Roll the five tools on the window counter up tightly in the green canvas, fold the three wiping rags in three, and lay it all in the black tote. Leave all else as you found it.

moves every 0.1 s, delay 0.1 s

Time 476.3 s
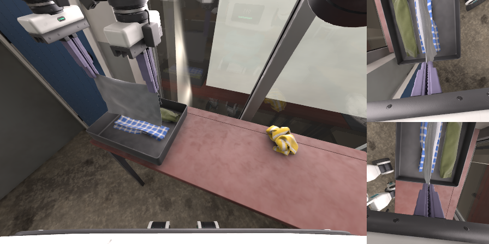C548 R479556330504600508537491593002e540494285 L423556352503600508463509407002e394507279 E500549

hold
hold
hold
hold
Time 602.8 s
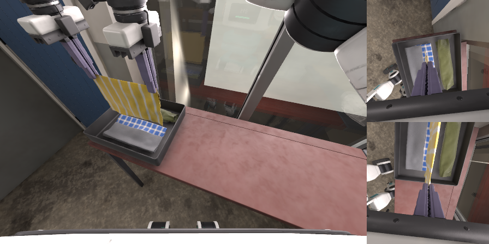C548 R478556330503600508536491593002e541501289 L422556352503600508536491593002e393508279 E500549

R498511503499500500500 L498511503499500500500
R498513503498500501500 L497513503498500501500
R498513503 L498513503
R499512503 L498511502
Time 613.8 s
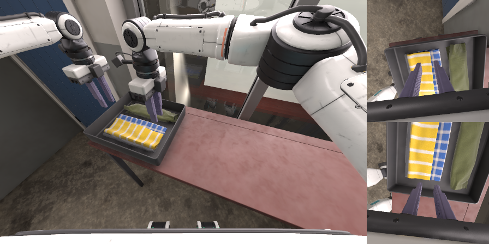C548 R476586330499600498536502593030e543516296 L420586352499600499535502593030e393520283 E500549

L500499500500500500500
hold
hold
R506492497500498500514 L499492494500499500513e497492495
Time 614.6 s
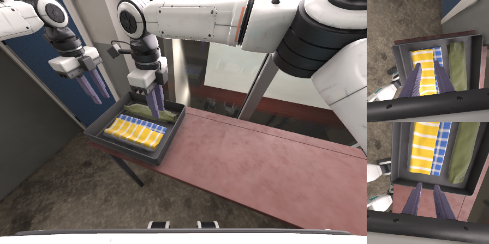C548 R480579328500600500532500595030e548511296 L419579348500600500533500594043e389516279 E500549

R520485490500497500535 L498484483499497500517
R521485489499497500500 L498485482499497500500
R523486489499497500512e524488496 L498487481500496500512
R525487488500497499500 L498488480500496500500
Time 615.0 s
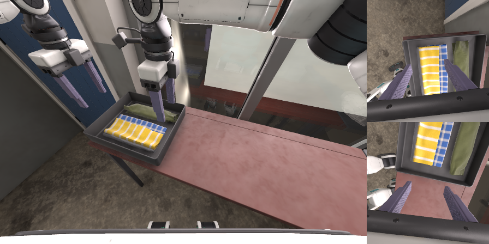C548 R489572324500600500528500596081e558507295 L418572340500600500529500596081e385514273 E500549

R528487487500496499512 L498487478499496500512
R530488485499496500500 L499488477499497500500
R531489485499496500511 L499488477499497500511
R533489484499497500500e533493490 L499489476500496500500
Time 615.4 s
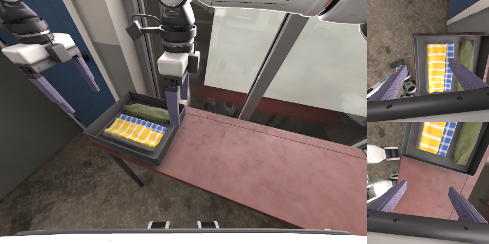C548 R501566318500600501523500597105e572502292 L417566331500600500523500597105e380513267 E500549

R535489483499497499512 L499490474500496500512
R538491482500496499500 L499490473499497500500
R536492482500496500500 L499492475499497499500e491499483
R523495489 L499495485
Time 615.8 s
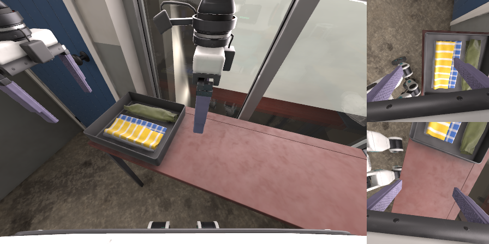C548 R516562310500600501517499599128e587500287 L417562320500600501518500598128e375513260 E500549

L499498495499499500500
L499501500
hold
hold
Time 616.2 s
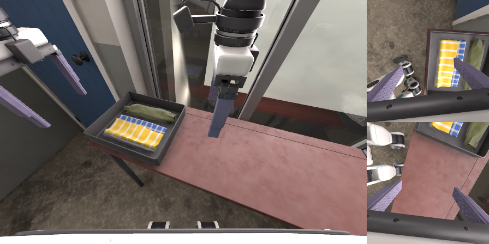C548 R522561307500600500515500599128e593501284 L416561315500600500515500599128e374513257 E500549

hold
hold
R500500500
hold
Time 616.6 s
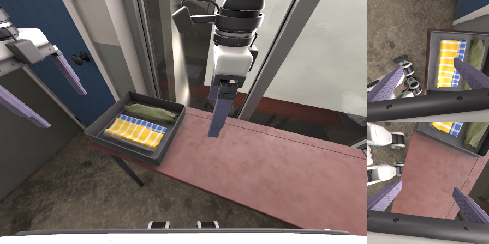C548 R522561308500600500515500599128e593501285 L416561316500600500515500599128e374513257 E500549

hold
hold
hold
hold
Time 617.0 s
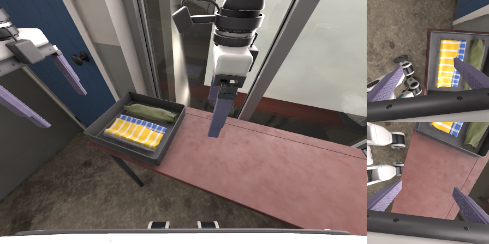C548 R522561307500600500515500599128e593501285 L416561316500600500515500599128e374513257 E500549

done
